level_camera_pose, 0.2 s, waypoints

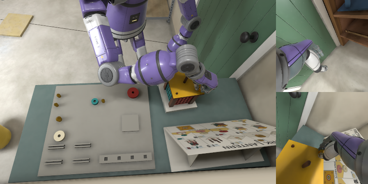R 277 581 326, 4 100 -1, 99 -4 -11, 7, tips 16 37 124, 24 59 125, 6 59 125, -10 43 56. L 321 1101 722, -8 100 2, -97 -8 24, 40, tips 15 -19 124, 21 -74 125, 4 -74 125, -12 -75 122. Base. Camera 1572, 2 89 46, 100 -2 0
R569645331504600499599496489007t500500500i500500500m500500500r500500500 L580775431492600502403492524040t500500500i500500500m500500500r500500500 B500500500

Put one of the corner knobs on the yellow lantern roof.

R569646332504600499599496489000t501511496i499494498m500496498r500499501
